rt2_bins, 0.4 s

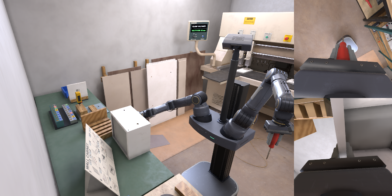R 651 -442 134, 100 -3 1, 3 100 -3, 18. L 261 457 324, 0 0 -100, 71 -71 0, 27. Base. Camera 1225 706 946, -50 -75 -43, -83 56 -1

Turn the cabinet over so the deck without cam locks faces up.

0 142 151 121 134 129 133 254 128 129 128 128 128 128 255 128 128 128
